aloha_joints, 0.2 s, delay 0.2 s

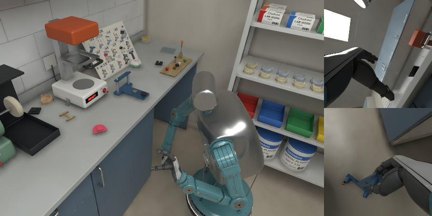R joints 53 31 -106 50 56 -22 52, 324 -302 171, -63 1 -78, 78 -2 -63, 25, tips 16 25 124, 25 66 125, 7 65 125. L joints 0 7 0 144 2 25 -2, 497 217 861, 97 -6 23, 23 9 -97, 96, tips 15 12 123, 21 -106 124, 4 -106 125. Torso joints 11. Base. Camera 567 929 1703, -9 -79 -60, -100 7 6
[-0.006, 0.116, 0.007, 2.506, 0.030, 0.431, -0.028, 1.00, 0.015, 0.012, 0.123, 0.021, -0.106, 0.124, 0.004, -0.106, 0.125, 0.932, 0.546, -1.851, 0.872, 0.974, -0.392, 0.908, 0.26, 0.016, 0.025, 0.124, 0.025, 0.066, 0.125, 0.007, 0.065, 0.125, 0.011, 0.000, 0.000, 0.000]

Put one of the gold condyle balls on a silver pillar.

[-0.006, 0.117, 0.007, 2.507, 0.030, 0.430, -0.028, 1.00, 0.015, 0.012, 0.123, 0.021, -0.106, 0.124, 0.004, -0.106, 0.125, 0.954, 0.707, -1.794, 1.185, 0.706, -0.521, 1.140, 0.11, 0.019, 0.055, 0.114, 0.022, 0.049, 0.120, 0.006, 0.050, 0.118, 0.010, 0.000, 0.000, 0.000]
